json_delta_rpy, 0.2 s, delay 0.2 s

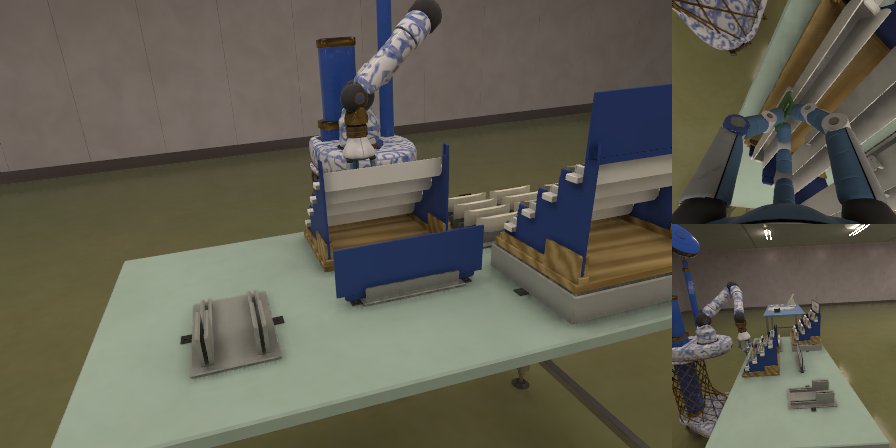R 377 -109 111, 8 1 -100, 100 -2 7, 10, tips 0 -8 146, 14 7 147, -13 8 147. Base. Camera 1552 -500 492, -90 24 -36, 28 96 -7

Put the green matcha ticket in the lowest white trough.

{"arm": {"position": {"x": -0.1, "y": -0.2, "z": -0.5}, "grip": 0.00}}
